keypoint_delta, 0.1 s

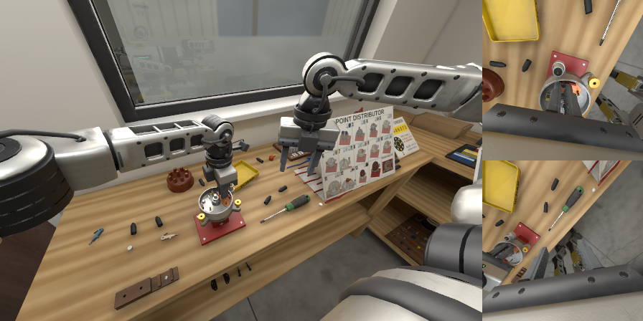R 138 262 307, 0 100 0, 98 0 -19, 56. L -55 381 330, 0 100 0, 48 0 -88, 8. Base. Head -27 38. Camera 505, 0 61 79, 100 0 0

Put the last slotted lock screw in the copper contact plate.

R500500500 L500501500507499487493499514
